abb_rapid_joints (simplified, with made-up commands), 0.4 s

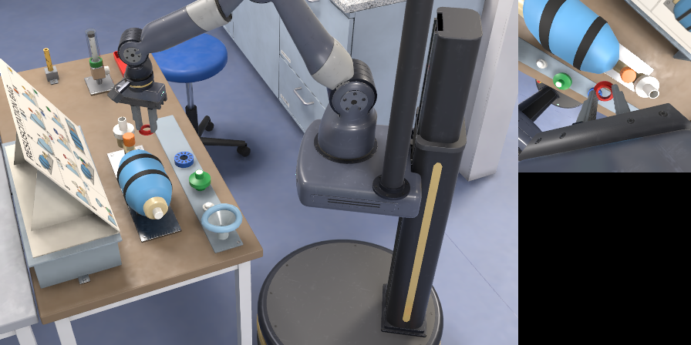R joints -11 41 74 1 66 109, 555 101 164, -1 1 -100, 99 -13 -2, 29. Torso joints 507. Base. Camera 36 1440 1214, 13 -75 -65, -99 -17 -1
MoveAbsJ [-11.1,40.8,74.2,0.8,65.6,108.5], v10, fine, tool0;
g_MoveTo 28.7;
Set_torso [506.6];
Set_base [0.0,0.0,0.0];

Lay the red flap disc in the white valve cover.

MoveAbsJ [-5.3,49.9,56.7,0.5,73.9,102.8], v300, fine, tool0;
g_MoveTo 25.9;
